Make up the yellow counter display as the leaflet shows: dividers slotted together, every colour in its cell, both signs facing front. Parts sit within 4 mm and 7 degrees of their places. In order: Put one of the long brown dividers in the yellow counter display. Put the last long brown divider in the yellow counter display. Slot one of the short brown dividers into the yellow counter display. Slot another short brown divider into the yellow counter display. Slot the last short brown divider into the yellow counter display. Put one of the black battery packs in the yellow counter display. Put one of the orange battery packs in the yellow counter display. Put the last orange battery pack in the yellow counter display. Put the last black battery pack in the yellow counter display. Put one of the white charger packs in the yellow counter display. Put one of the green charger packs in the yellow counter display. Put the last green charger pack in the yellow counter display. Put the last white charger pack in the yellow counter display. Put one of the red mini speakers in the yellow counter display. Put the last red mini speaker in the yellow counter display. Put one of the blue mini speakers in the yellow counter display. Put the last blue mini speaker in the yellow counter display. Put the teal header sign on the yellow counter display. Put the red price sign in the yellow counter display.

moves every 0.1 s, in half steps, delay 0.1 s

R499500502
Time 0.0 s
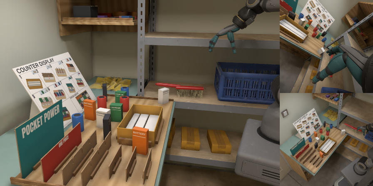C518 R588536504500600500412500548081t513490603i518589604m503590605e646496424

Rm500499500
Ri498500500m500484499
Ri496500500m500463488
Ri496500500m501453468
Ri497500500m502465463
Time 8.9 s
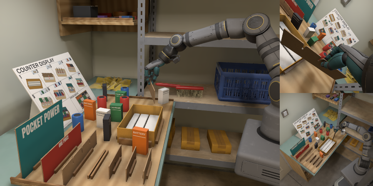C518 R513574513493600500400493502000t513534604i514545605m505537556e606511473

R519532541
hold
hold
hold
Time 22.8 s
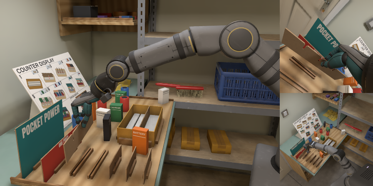C518 R455577415493600502403493521000t512534605i514546606m505537557e559514396

R567432589500490500500
R579472608500488500500
R587504620501486498500
R588520622501486498500
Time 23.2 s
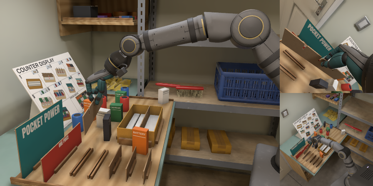C518 R465566430493600501402492516000t512534605i514546606m505537557e568508402

R588524622500488500500
R588526622500488500500e552524580
R589526623500488500500
R588526622500486500500
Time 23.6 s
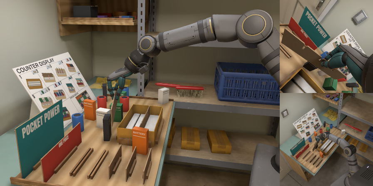C518 R479570450493600501401493509000t512534605i514546606m505537557e577509414

R581536613500488500500
R570548597500490500500
R551554567t502507498m500500499
R530550535500496500500
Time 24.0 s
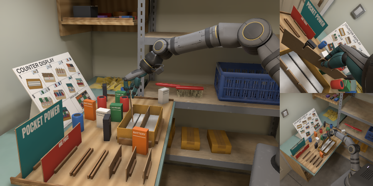C518 R492576469493600500400493502000t512534605i514546606m505537557e584514425

R513534510
R504518500
hold
hold
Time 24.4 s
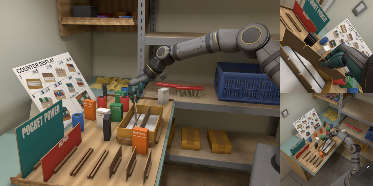C518 R494582473492600500400492501000t513535605i514546606m505537556e586518429

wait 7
R502502496497508501500
R502508495496514500500
R502524495495516502500
R502538495497512501500
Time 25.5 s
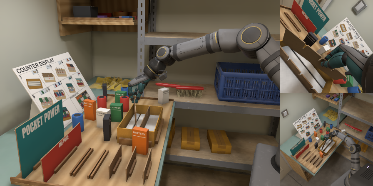C518 R494582472492600499400492504000t513535605i514546606m505537556e586518428

R504548495499510502500
R503548497500512500500
R504538495500518500500
R504524495500526500500
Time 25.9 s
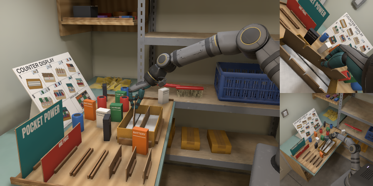C518 R495589472492600498401492511000t513535605i514546606m505537556e586519429

R504512495502528501500
R504504495502526501500
R504502495502518501500
hold
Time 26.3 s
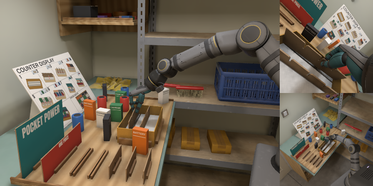C518 R495593472491600500404492525000t513535605i514546606m505537556e585516427

hold
hold
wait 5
R501506498498500499500
R501512498
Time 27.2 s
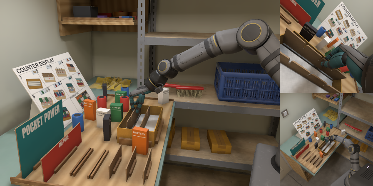C518 R495593472491600501405492529000t513535605i514546606m505537556e584515425

R501520498
R502524496
R502528496
R502528496
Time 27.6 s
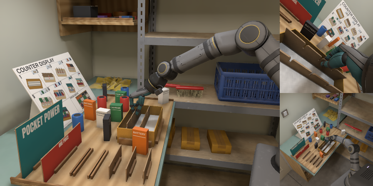C518 R495595472492600500405492529000t513535605i514546606m505537556e584516426

R501520498
hold
hold
R502500496
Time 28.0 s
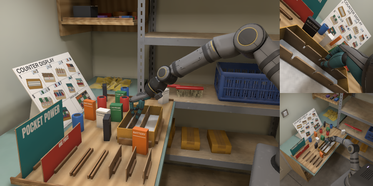C518 R495599472492600499405492529000t513535605i514546606m505537556e583518427

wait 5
Rt501504499i501497499
R502498496t500499500i500499500
Ri500501500
R502496496t500498500i500501500
R501484498t500498500i499502500
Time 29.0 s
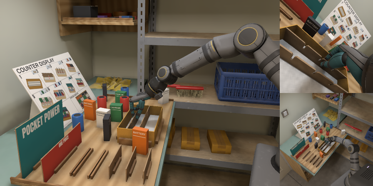C518 R495599472492600500405492529000t513534605i514547606m505537556e583518427

R501464498t500497500i499503500
R502430495t500493499i499506499m500500502
R508398488m500501503
R525382469i500503500m500501503
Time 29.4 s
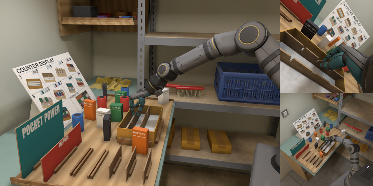C518 R495594472492600500405492529001t513530605i513550606m505537556e584516426

R546386446t500498500i500501500m500500502
R572420418501498498500m500500502
R588456397t500499500i500501500
R593488380m500500502
